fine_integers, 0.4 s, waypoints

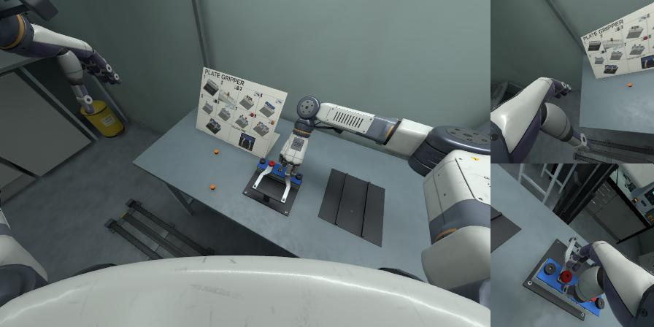R 469 -171 106, 1 1 -100, -91 42 0, 31, tips 15 24 125, 24 70 126, 6 71 126, -10 40 66, -21 39 60. L 473 337 413, 0 0 -100, -100 0 0, 96, tips 15 12 123, 21 -106 124, 4 -106 125, -13 -107 122, -28 -104 102. Camera 123 1 628, 58 1 -82, 1 -100 0
46873,-17143,10642,-16897,26382,12,3137,1517,2367,12462,2411,6953,12556,640,7055,12572,-995,4041,6630,-2137,3938,5986,47276,33679,41270,22224,-22198,-22,9600,1504,1198,12309,2111,-10566,12424,401,-10619,12530,-1256,-10690,12154,-2814,-10437,10222

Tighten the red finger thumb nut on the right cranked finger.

46768,-17259,9518,-18496,25392,-80,3123,1500,2329,12458,2411,6947,12557,638,7116,12573,-995,4038,6591,-2114,3939,5999,47224,33667,41280,22219,-22200,0,9600,1503,1198,12309,2112,-10566,12424,401,-10619,12530,-1256,-10691,12154,-2815,-10437,10222
